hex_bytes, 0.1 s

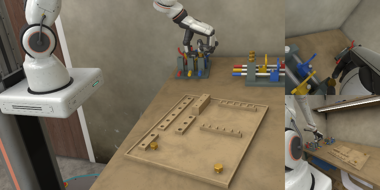R 198 445 1265, -1 100 0, 100 1 1, 11, tips 24 44 154, 25 90 157, 9 61 105, -14 57 94, -30 56 84. Base. Camera 541, -6 42 90, 99 13 0

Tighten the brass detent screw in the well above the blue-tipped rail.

7FF8087FE7FC806794F498008008008017E7803800800800800800800800800800800800800
